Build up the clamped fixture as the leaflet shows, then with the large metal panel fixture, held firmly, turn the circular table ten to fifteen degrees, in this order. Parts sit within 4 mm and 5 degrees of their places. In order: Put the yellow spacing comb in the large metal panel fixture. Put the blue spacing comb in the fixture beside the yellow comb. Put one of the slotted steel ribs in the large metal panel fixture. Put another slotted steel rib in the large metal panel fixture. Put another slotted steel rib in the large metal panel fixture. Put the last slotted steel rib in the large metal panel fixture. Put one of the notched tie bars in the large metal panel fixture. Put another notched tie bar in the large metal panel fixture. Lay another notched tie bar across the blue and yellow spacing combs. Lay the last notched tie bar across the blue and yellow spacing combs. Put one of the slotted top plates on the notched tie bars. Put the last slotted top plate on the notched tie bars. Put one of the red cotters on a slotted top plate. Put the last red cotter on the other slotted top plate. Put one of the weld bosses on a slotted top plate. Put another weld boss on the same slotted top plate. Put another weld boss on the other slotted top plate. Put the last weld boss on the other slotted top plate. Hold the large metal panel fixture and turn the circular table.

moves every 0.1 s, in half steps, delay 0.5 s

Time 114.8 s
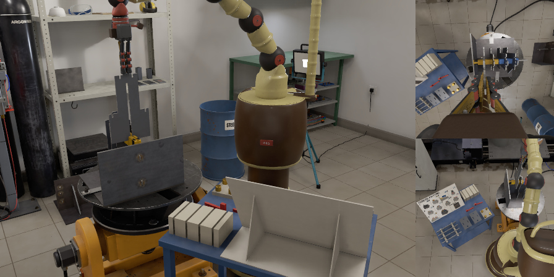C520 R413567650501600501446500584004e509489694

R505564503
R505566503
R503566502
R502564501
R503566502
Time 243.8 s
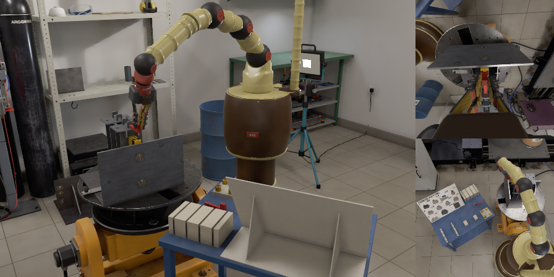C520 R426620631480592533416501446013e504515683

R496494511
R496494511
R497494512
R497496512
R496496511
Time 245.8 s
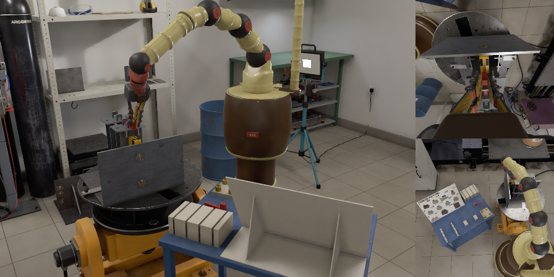C520 R420620641479592533416501446013e501512688

R496494511
R498494511
R499496509
R499494509
R498496508
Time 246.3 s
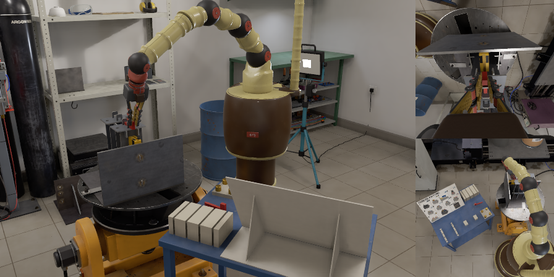C520 R418620643479592534416501446013e500512689

hold
R503496502
hold
hold
hold
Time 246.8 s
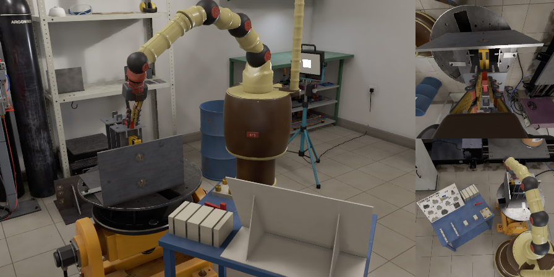C520 R417620646479592534416501446013e499511691

R503496502500500500518
hold
hold
hold
hold
R501496503
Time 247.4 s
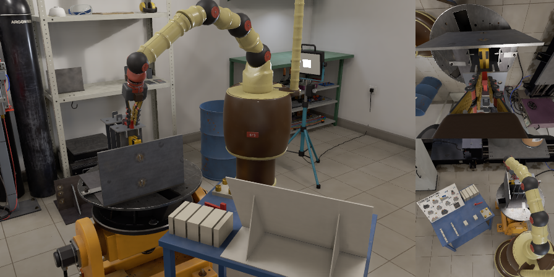C520 R417620646479592534416501446013e499511691

hold
hold
hold
R503486502
R503474502
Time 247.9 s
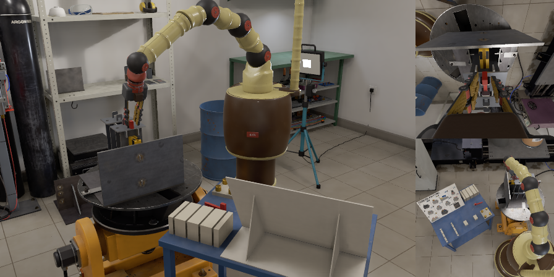C520 R417620646479592534416501446031e499512691

R504462500
R509462501
R525470497
R547484491
R574494481
R593500477
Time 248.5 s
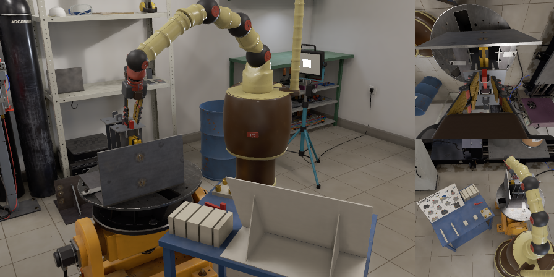C520 R416617646479592534416501446031e500511691

R611506474
R621510472500498500500
R624514467500496500500
R622518464500492500500
R619526457499490497500
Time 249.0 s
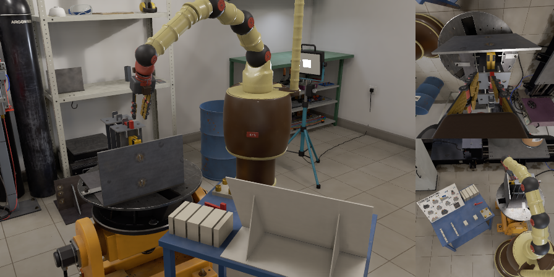C520 R428613643479592534416501445031e505505691

R613530451499488497500
R607538445501486498500
R601548440500484500500
R592554432498484499500
R582558426498484499500
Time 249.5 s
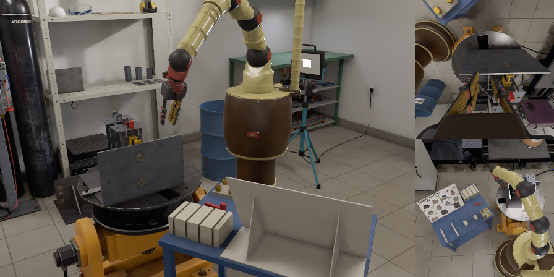C520 R459617634476591533419500442031e521498688

R573564420498486499500
R565570418498486499500
R561572418498484499500
R558574418498484499500
R557576420498488499500
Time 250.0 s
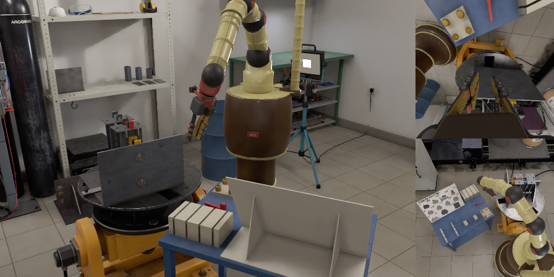C520 R485630617472591530427500431031e534503678

R552578424498492499500
R541576436497494501500
R529570447
R521560461
R513548475
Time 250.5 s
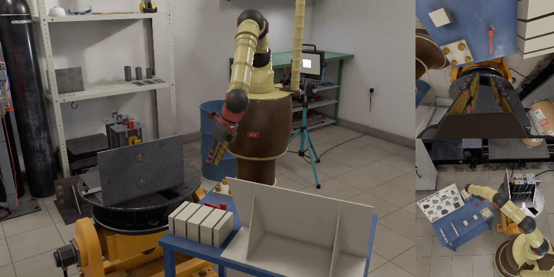C520 R503649595469591527437501422031e543522662

R505532487497500498500
R500520496
hold
hold
R499496502
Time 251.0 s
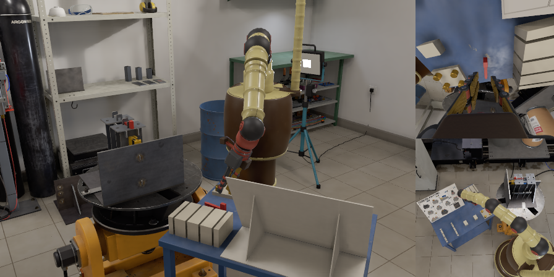C520 R512668580467591526439501421031e549546651

hold
hold
hold
R498496503
R495496504
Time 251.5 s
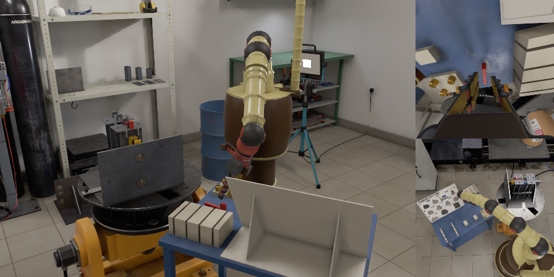C520 R513672578468591525439500421031e549552650

hold
hold
hold
hold
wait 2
R500504504
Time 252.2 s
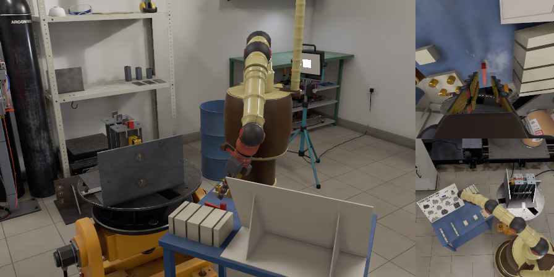C520 R512672578468591525439500421031e548552650

R502512504
R502524504
R501530503500500500500
R501534503
R501532503
R499522502
R498512503
hold
R500500504
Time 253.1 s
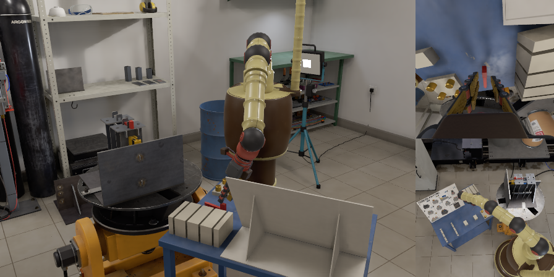C520 R513678579468591525439501421031e549556649

hold
R501496503500500500469
hold
hold
hold
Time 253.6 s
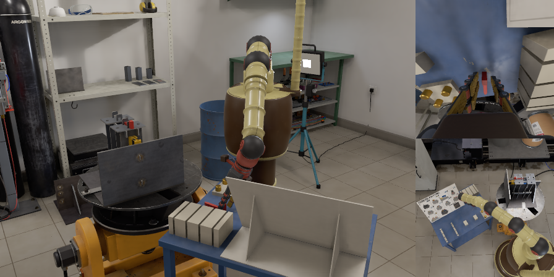C520 R513684579468591525439501421031e549561649

hold
hold
hold
hold
hold
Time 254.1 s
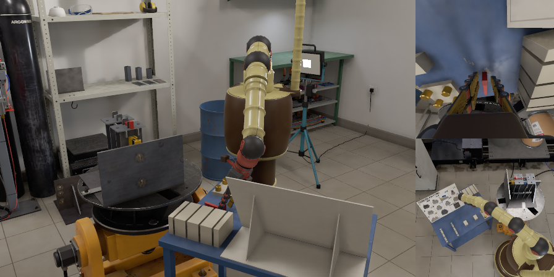C520 R513684579468591525439501421031e549561649

hold
hold
R498486503
R498476503
R499468502
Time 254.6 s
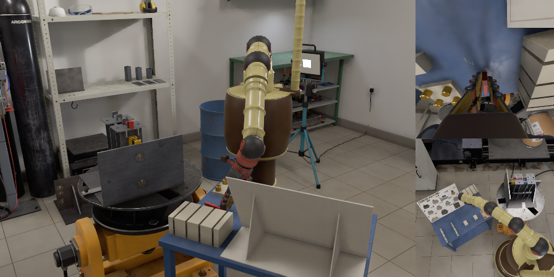C520 R513684579468591525439501421014e549561649

R499472502
R500482504
R500492504502500501500
hold
hold
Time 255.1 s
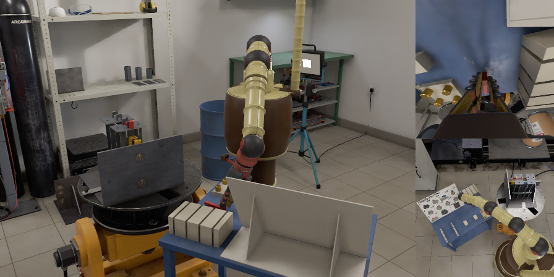C520 R513682579468591525439501421013e549559649

R499484502
R498468503
R498448503
R500434504
R500422504500504500500
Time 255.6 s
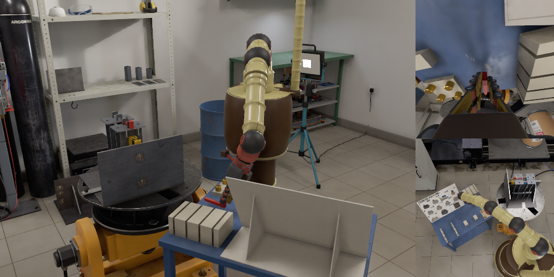C520 R513679579468591526439501421013e549557649

R499414506500508500500
R491400515502512501500
R482386526502518501500
R473382542501530498500
R466386552501540498500
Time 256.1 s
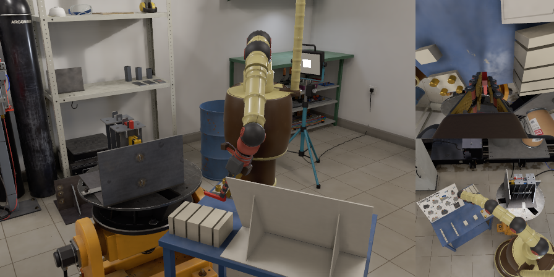C520 R513672579468591525439501420013e549550650

R460398560503544499500
R458408563502546501500
R456420565502546501500
R455426564502546501500
R450434563501546498500
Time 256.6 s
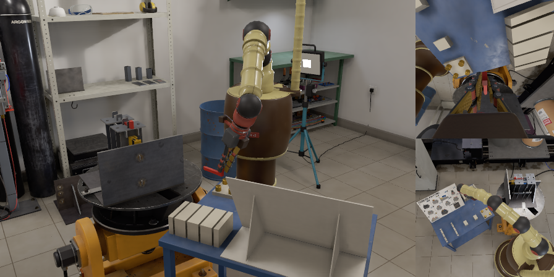C520 R510644584472591529428500430013e547530656

R446438563501548498500
R441442563503548499500
R439444564502546501500
R437446562502546501500
R437446562500546500500
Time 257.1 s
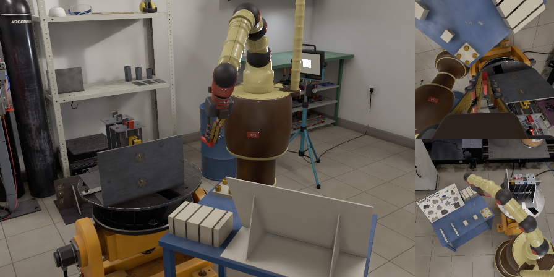C520 R500622599485591538407500464013e538514666

R436450560500546500500
R434452560502546501500
R435454559502546501500
R435454559502544501500
R435454559500544500500
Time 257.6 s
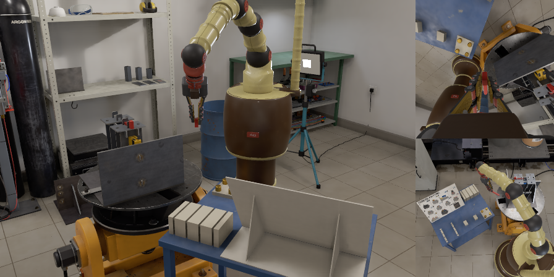C520 R485607615503591540400500506013e526505676

R433456558500546500500
R433458558502546501500
R433460558502544501500
R432462559500544500500
R430464558500544500500
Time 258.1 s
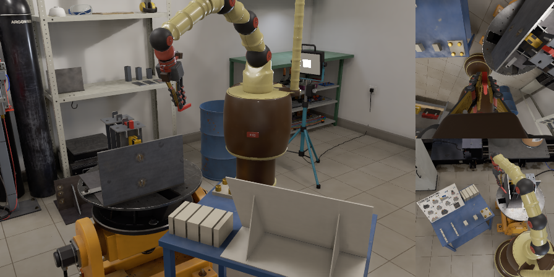C520 R467596630519591536411500546013e514500687

R431466561500546500500
R431470561502546501500
R431472561502544501500
R431478561502544501500
R430480563500544500500
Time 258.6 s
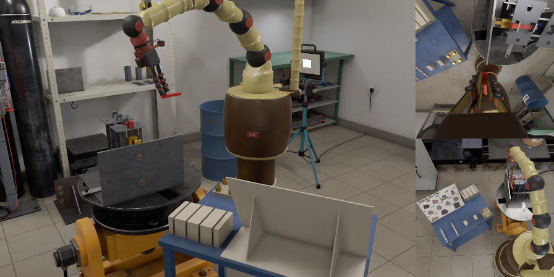C520 R448586645532592525438500578013e502499699

R429484565500546500500
R430488566499546502500
R430494566499546502500
R430500566502544501500
R430504566502544501500
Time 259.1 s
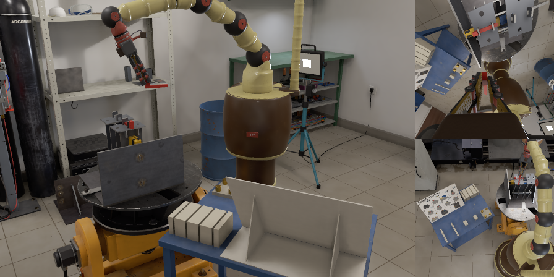C520 R429579661539591510475500597013e491500710

R432512567500544500500
R434516568499546502500
R437524567499546502500
R436528564501546503500
R432540567500544500500
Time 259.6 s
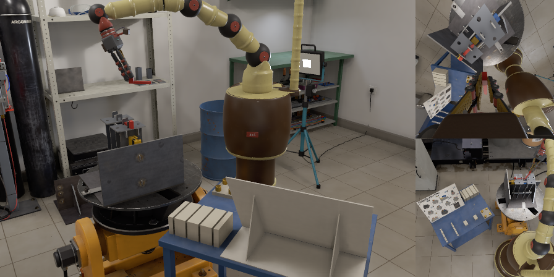C520 R409577678540591493517500599013e480506722

R429554567500544500500
R435570566500540500500
R446580556501536503500
R462586540501526503500
R477584526499518502500
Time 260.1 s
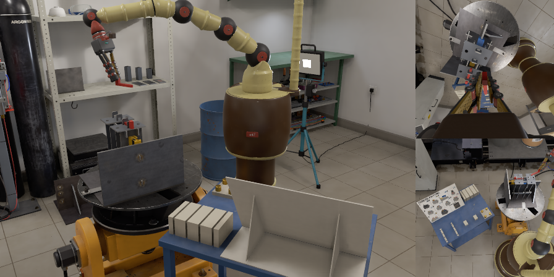C520 R391584695534592478556500583013e471513735

R491574515499512502500
R499558506501508503500
R504538500
R504520500
R503506502
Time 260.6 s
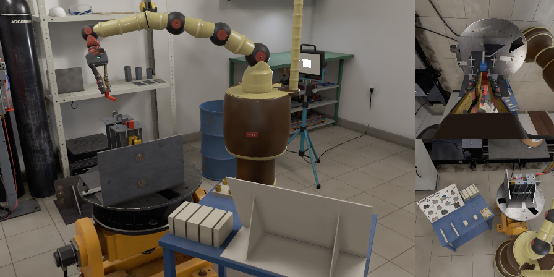C520 R374603711525592468580499560013e462527745

R505502503498500499500
R504496500
hold
R504494500
hold
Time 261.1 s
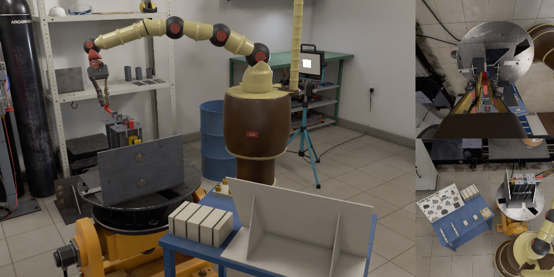C520 R372617712522592467584500554013e461531746

hold
hold
hold
hold
R509494501
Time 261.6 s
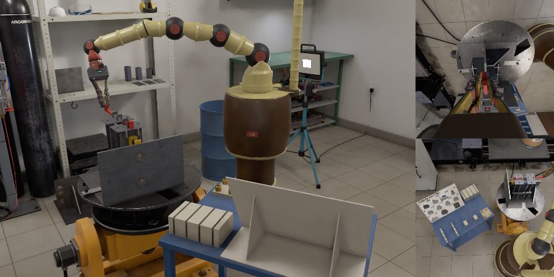C520 R372618712522592467584500554013e460532746

hold
hold
hold
R503496502
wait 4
R506496501
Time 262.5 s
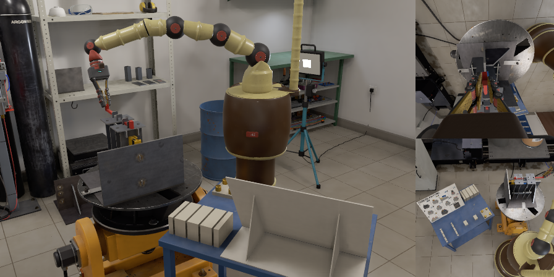C520 R373618712522592467584500554013e461531746

R506498501
R507498500
R507498500502500501500
R508500498
R508500498
R508500498
R508496495
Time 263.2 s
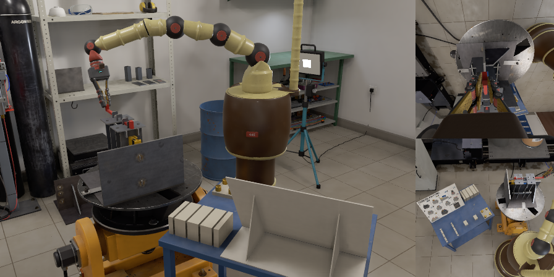C520 R373618712522592467584499554013e461531746

R509496493
R509494493
R508494495
R508496495
R510496495
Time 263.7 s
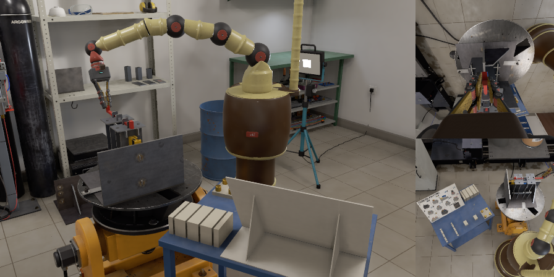C520 R374620711522592467584499554013e462530745

R510496495
R510496492
R510496492
R510494492
R510494492
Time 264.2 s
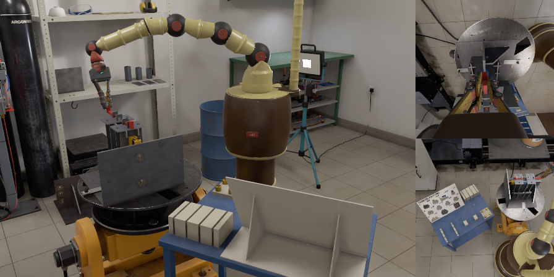C520 R376620709522592468584499554013e462528744

R510496492
R510496492
R510496492
R510496492
R509496493
